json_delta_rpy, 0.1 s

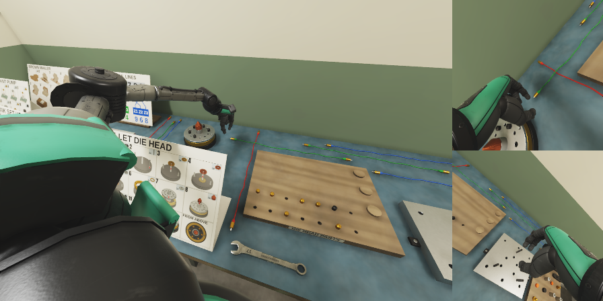R 602 -301 307, 1 0 -100, 87 50 1, 31, tips 15 23 124, 24 70 125, 6 70 125, -10 40 66, -21 39 60. L 551 515 108, 0 1 -100, -99 -13 0, 12, tips 15 -28 124, 15 -67 126, 6 -43 72, -10 -39 63, -21 -39 58. Base. Head 43 40. Camera 72 58 558, 54 52 -66, 69 -73 -2

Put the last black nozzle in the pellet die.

{"left": {"position": {"x": 3.1, "y": -27.1, "z": -0.3}, "rotation": {"roll": -0.1, "pitch": -0.2, "yaw": -0.3}}}
